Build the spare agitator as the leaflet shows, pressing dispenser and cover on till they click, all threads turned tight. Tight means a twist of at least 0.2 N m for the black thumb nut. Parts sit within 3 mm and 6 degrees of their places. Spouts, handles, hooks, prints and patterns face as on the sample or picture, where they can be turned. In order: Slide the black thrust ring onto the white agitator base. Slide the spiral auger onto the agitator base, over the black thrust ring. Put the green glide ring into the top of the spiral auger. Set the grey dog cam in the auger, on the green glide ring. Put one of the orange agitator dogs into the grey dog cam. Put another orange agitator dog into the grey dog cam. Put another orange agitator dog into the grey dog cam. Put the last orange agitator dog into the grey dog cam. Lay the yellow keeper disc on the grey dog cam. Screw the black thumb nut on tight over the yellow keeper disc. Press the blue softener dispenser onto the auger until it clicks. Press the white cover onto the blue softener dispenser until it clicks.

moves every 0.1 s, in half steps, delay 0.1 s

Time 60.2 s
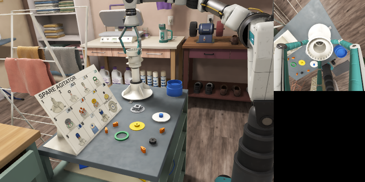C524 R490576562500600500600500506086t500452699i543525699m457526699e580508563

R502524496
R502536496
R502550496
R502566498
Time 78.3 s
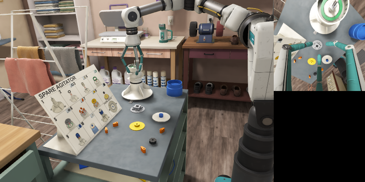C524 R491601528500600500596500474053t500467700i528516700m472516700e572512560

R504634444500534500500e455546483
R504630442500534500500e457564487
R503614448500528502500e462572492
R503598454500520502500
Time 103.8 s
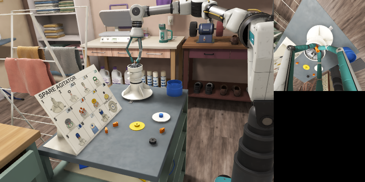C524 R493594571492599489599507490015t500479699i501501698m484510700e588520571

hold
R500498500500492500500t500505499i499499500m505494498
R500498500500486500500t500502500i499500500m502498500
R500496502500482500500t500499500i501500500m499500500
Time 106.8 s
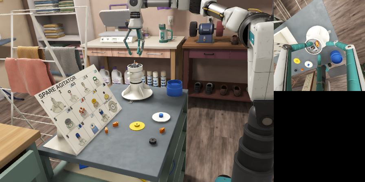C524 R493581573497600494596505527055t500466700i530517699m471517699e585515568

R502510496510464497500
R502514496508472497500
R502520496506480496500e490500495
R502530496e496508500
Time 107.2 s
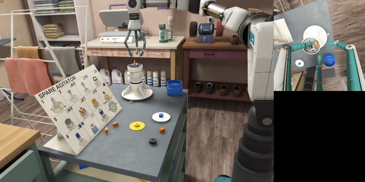C524 R493583573499600499589501545056t500466700i530517699m470517699e583515568

R502534496
R502534498
R502528498
R500518498
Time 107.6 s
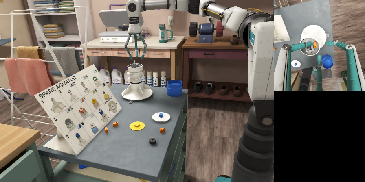C524 R494589573500600500588500548056t500466700i530517699m470517699e583517568

R500506496
hold
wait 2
R502500496
R502504496
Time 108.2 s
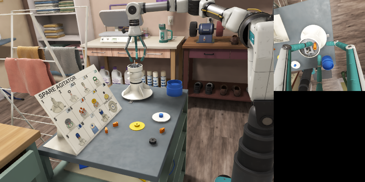C524 R493591573500600500588500548056t500466700i530517699m470517699e583517568

R502508496
R502510498
R502510498
R502510498
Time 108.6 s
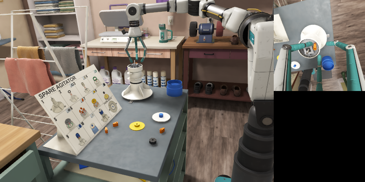C524 R493593573500600500588500548056t500466700i530517699m470517699e583518568

R502510496
R502508496
R502504498
R504500500
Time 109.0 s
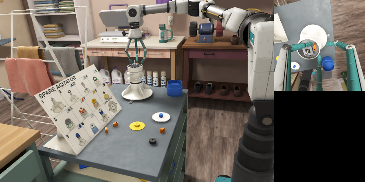C524 R494595573500600500588500548056t500466700i530517699m470517699e583519568

hold
R506498500
hold
hold
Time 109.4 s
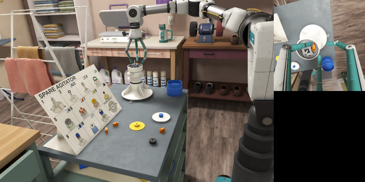C524 R494595573500600500588500548056t500466700i530517699m470517699e584519569

R504496498
R504496498
hold
hold
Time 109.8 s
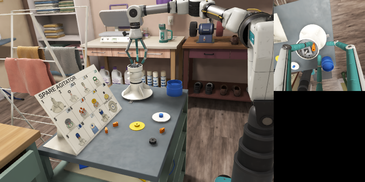C524 R494595574500600500588500548056t500466700i530517699m470517699e584519569

hold
R500496496
R498496494
R498490494
R500484496
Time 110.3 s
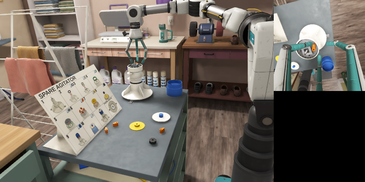C524 R494595573500600500588500548056t500466700i530517699m470517699e584519569

R500470498
R502460498
R502448496
R502444496
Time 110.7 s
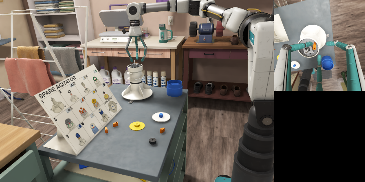C524 R494590573500600500588500548056t500466700i530517699m470517699e584517568

R502450496
R502462496
R502478496
R502488498
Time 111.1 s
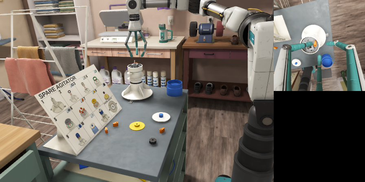C524 R494583573500600500588500548056t500466700i530517699m470517699e584515568

hold
hold
hold
R499496488t500501500
R494494476i499499500m501499500
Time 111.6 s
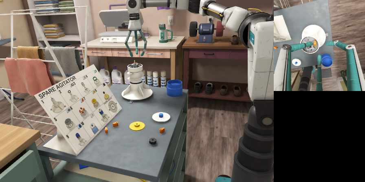C524 R494583573500600500588500548056t500466700i530517699m470517699e584515568

R485492451500498500500t500505499i494497499m505497499
R479492428498494500500t500503500i498499500m502499500e475490484
R471496400498488500500t500503500i498499500m502499500
R464500381498484500500t500505499i495497499m505497499
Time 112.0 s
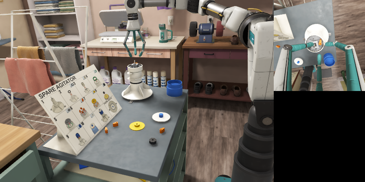C524 R492582566500600500587500550048t500470699i526515699m473515699e582514566

R459510369498480500500t500502500i497498500m503498500
R457520365496478500500t500504499i496497499m504498499
R457530365496476498500t500501501i500500501m500500501
R459538367496474498500t500504501i497499501m503499501
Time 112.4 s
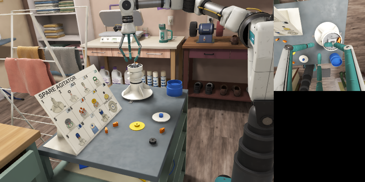C524 R484585543501600498580500560039t500475699i522512699m477513698e572513560

R460546369496474500500m502499501e437516458
R460556371496474500500t500502500i498499500
R462562375496474500500i499499500m501499500
R462566375496474500500m501499500
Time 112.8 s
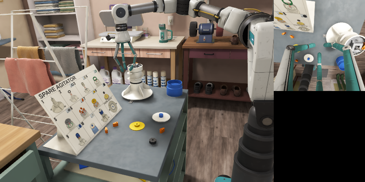C524 R478592525502600497572501570034t500477700i520512700m479512699e564514555

R462568377496474500500
R462570377496474500500
R462570379496474500500
R462568379496474502500
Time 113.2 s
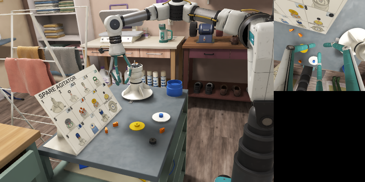C524 R471605503504600495559502581033t500477700i520511700m480511699e549522543

R462570379496476502500e439546426
R464570381496478502500e443546422
R469572396496482500500
R474572412496486502500
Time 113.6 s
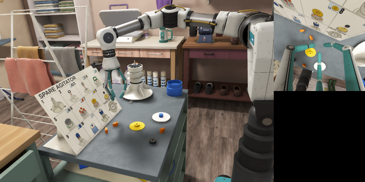C524 R465617484505600493548504588033t500477700i520511700m480511699e540529530

R484572441
R490570465
R497556486
R500542494
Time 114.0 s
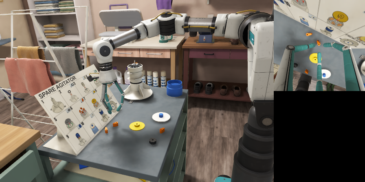C524 R462628476505600492545505589033t500477700i520511700m480511699e536536524

R502522498500500500500
hold
hold
hold
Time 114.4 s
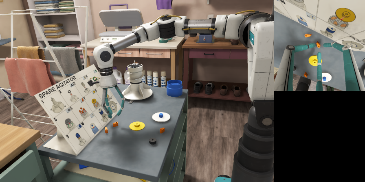C524 R462631476505600492545505589033t500477700i520511700m480511699e536538524

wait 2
R502504496
R502514498
R502530498502500500500
R500544498
R500548498
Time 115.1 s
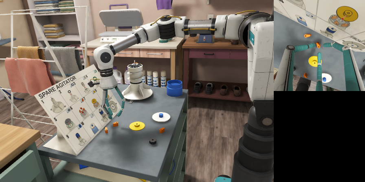C524 R462633476505600492545505589033t500477700i520511700m480511699e536539524

R500544498
R502530498
R502520498
hold
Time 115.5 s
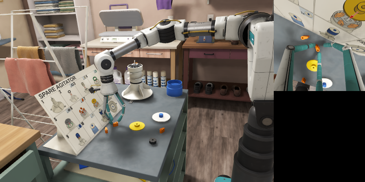C524 R462641476505600493545504589033t500477700i520511700m480511699e535544522

R500504498
R502500498
Rt500503500i497499500m502499500
Rt500506500i495498500m504498500
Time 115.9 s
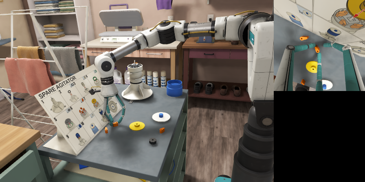C524 R462643476505600493545504589033t500477700i520511700m480511699e535544522

Ri496497500m504498500
Rt500500499i496497500m499500500
Ri496497500m499499500
Ri495498500
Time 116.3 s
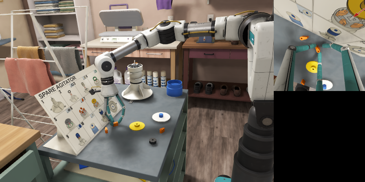C524 R462642476505600493545504589026t500481700i515508700m482512700e535544522

Ri495498500
Rt500499501i496498500
Ri496497500
Ri496497500
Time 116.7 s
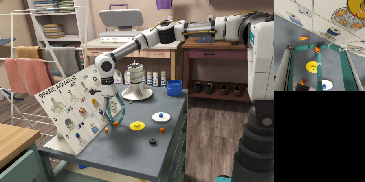C524 R462642476505600493545504589023t500479700i509505700m480511700e535544522

Ri496497500
Ri495497500
Rt500506498i496498498m506497498
Rt500504500i498499500m503499500
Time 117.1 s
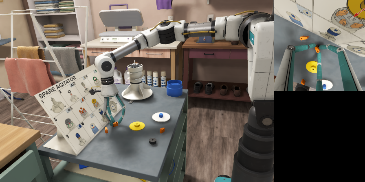C524 R462642476505600493545504589020t500478700i504502700m481511700e535544522

Rt500501500m501499500
Rt500504499i495497498m506495498
Rt500505498i493496497m507494497
Rt500506498i493496497m508494497
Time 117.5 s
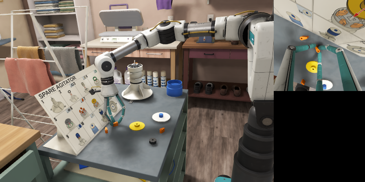C524 R462642476505600493545504589015t500481700i501500699m483511700e535544522

Rt500505499i496498499m505495498
hold
hold
R500490498
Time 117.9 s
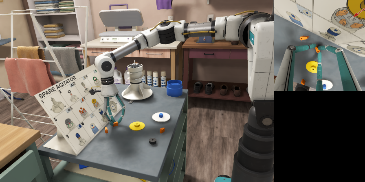C524 R462642476505600493545504589014t500481700i500500699m483511699e535544522

R500482498
R500470498
R502458498
R504442502i496499498m505494498
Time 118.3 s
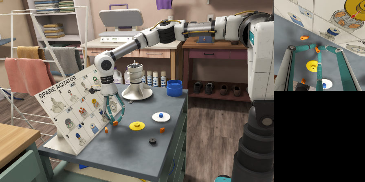C524 R462640476505600493545504589014t500481700i500500699m483511699e535542523

R505430508
R510422531500498500500
R512418555500494500500
R521420584500490500500e534454558
